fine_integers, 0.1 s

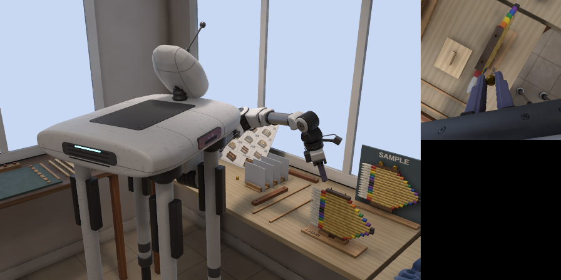R 445 -447 1049, 12 -32 -94, -94 -35 0, 15. Base. Camera -920 -713 1665, 83 45 -33, 48 -88 -1
44486,-44714,104912,23971,-16590,4184,1476,0,0,0

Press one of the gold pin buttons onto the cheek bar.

43711,-48262,104110,23915,-16556,4269,0,12,10,1
